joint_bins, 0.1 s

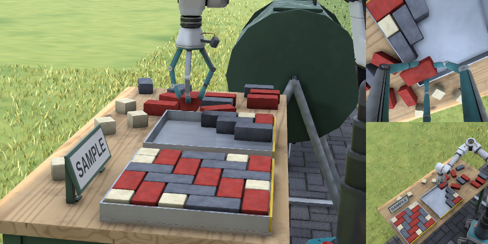R joints 105 29 -110 109 96 -75 65, 553 -62 102, -1 -3 -100, 98 21 -2, 48, tips 0 -33 198, 21 13 198, -29 16 199. Torso joints 341. Base. Camera 904 1600 518, -19 -94 -28, -98 19 2

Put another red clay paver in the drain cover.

128 127 128 127 128 128 128 48 128 129 129 130 129 129 128 128 128 128 128 128 128
